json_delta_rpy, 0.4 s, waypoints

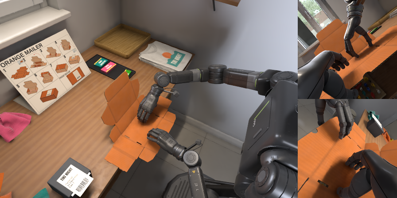R 509 -65 18, 10 1 -100, 0 100 1, 62, tips 15 9 125, 21 85 126, 4 86 125, -12 86 122, -26 84 111. L 403 36 14, 59 -16 -79, -76 21 -61, 65, tips 15 -7 124, 21 -87 125, 4 -86 125, -12 -87 122, -26 -83 111. Base. Camera 271 552 856, 25 -64 -73, -88 -47 10

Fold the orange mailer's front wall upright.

{"right": {"position": {"x": -0.8, "y": -0.8, "z": -13.4}, "rotation": {"roll": -0.5, "pitch": 0.3, "yaw": -0.1}, "grip": 0.71, "thumb": {"thumb_x": 0.0, "thumb_y": -2.1, "thumb_z": -0.7}, "index": {"index_x": 0.0, "index_y": 8.9, "index_z": -0.2}, "middle": {"middle_x": 0.0, "middle_y": 0.2, "middle_z": 0.1}, "ring": {"ring_x": 0.0, "ring_y": 0.3, "ring_z": 0.0}, "little": {"little_x": -1.1, "little_y": 1.5, "little_z": -1.1}}, "left": {"position": {"x": 8.3, "y": -0.1, "z": 31.8}, "rotation": {"roll": 1.1, "pitch": 4.5, "yaw": 0.0}, "thumb": {"thumb_x": 0.1, "thumb_y": -0.7, "thumb_z": 0.0}, "index": {"index_x": 0.0, "index_y": -0.2, "index_z": 0.0}, "middle": {"middle_x": 0.0, "middle_y": -0.2, "middle_z": 0.0}, "ring": {"ring_x": 0.0, "ring_y": -0.2, "ring_z": 0.0}, "little": {"little_x": -1.0, "little_y": -4.3, "little_z": -1.3}}, "base": {"forward": -0.1, "left": 0.1, "turn_left": 0.0}}
